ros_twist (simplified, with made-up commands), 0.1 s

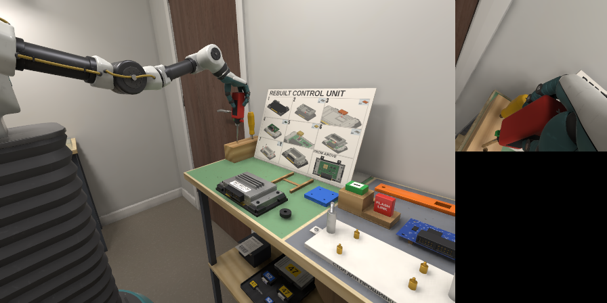R 747 -201 240, 5 -1 -100, 98 -18 5, 34, tips 5 24 122, 25 70 126, 4 76 126, -13 61 121, -28 65 109. Base. Camera 69 -874 356, 63 71 -32, 72 -68 -9

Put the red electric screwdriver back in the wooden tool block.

twist: {linear: {x: -0.017, y: 0.003, z: 0.014}, angular: {x: 0.00, y: 0.00, z: 0.00}}
gripper: {position: 0.020}
thumb: {thumb_x: 0.000, thumb_y: 0.000, thumb_z: 0.000}
index: {index_x: -0.008, index_y: -0.009, index_z: -0.007}
middle: {middle_x: 0.000, middle_y: 0.000, middle_z: 0.000}
ring: {ring_x: -0.004, ring_y: -0.014, ring_z: 0.001}
little: {little_x: 0.000, little_y: 0.000, little_z: 0.000}
cmd_vel: {linear: {x: 0.000, y: 0.000}, angular: {z: 0.00}}
